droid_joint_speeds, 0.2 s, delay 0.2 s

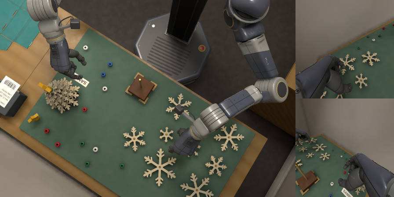R joints 57 77 -46 98 86 -90 30, 492 -206 268, -6 42 -91, 97 22 3, 19, tips 15 23 125, 15 71 126, 6 43 74, -10 40 66, -21 39 60. L joints 49 72 -63 94 59 -80 35, 569 204 151, 0 -18 -98, -100 5 -1, 34, tips 15 -13 125, 15 -79 125, 6 -44 75, -10 -40 67, -21 -39 59. Torso joints 513. Base. Camera 582 96 1173, -11 -5 -99, -44 90 0

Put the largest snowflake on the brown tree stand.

[-0.48, 0.17, -0.31, -0.36, -0.67, 0.27, 0.75, 0.80, 0.000, 0.000, 0.000, 0.000, 0.000, 0.000, 0.000, 0.000, 0.000, 0.000, 0.000, 0.000, 0.000, 0.000, 0.000, -0.28, -0.14, 0.13, -0.89, 0.38, 0.49, -0.71, 0.74, 0.000, -0.001, 0.000, 0.000, 0.013, 0.000, 0.003, -0.004, -0.005, 0.000, 0.000, 0.000, 0.000, 0.000, 0.000, 0.001, 0.000, 0.000, 0.00]
